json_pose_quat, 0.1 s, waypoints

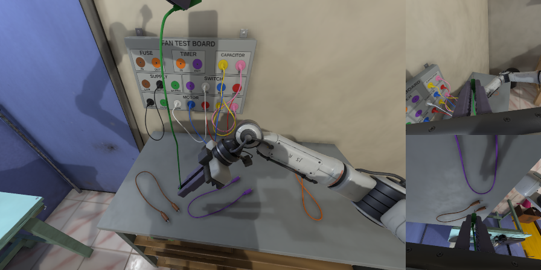R 393 60 86, -15 66 -74, -99 -9 13, 11. L 401 28 521, 31 -85 -43, -94 -35 0, 11. Base. Head 0 40. Camera 155 0 504, 77 0 -64, 0 -100 0
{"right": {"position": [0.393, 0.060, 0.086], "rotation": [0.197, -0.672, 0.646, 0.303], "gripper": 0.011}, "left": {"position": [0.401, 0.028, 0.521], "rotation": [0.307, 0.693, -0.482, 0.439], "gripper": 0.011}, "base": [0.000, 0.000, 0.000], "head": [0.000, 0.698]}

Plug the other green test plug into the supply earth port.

{"right": {"rotation": [0.200, -0.671, 0.645, 0.305], "gripper": 0.000}, "left": {"gripper": 0.000}, "base": [0.000, 0.000, -0.001], "head": [0.011, 0.694]}
